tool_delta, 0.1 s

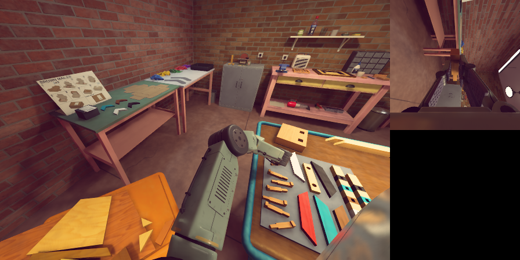R 252 479 611, -58 13 80, -7 -99 11, 16. Base. Head -29 36. Camera 579, 0 58 81, 100 0 0

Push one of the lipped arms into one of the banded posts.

R477495468495491515484 B500500500 E500500
